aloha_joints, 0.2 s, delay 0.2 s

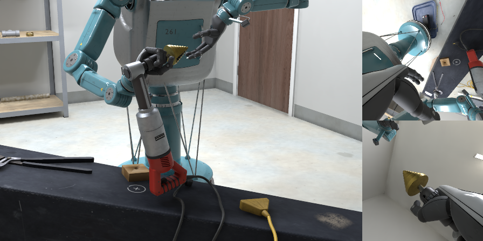R joints 30 36 -21 82 19 55 10, 629 -267 871, 91 40 15, -22 14 97, 0, tips 40 54 107, 20 34 79, 6 36 77. L joints 107 31 -94 117 -65 46 17, 415 -72 874, 13 -95 -29, 65 -14 74, 84, tips 15 3 125, 21 -96 126, 4 -97 125. Torso joints 142. Camera 1962 -900 1101, -86 43 -27, 45 89 0
[1.872, 0.537, -1.635, 2.047, -1.129, 0.805, 0.297, 0.88, 0.015, 0.003, 0.125, 0.021, -0.096, 0.126, 0.004, -0.097, 0.125, 0.523, 0.629, -0.367, 1.427, 0.330, 0.953, 0.178, 0.00, 0.040, 0.054, 0.107, 0.020, 0.034, 0.079, 0.006, 0.036, 0.077, 0.142]

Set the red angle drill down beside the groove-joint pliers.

[1.906, 0.535, -1.662, 2.081, -1.174, 0.748, 0.424, 0.87, 0.015, 0.003, 0.125, 0.021, -0.097, 0.126, 0.004, -0.096, 0.126, 0.505, 0.674, -0.359, 1.476, 0.342, 0.882, 0.193, 0.00, 0.034, 0.071, 0.099, 0.021, 0.042, 0.051, 0.009, 0.041, 0.050, 0.143]
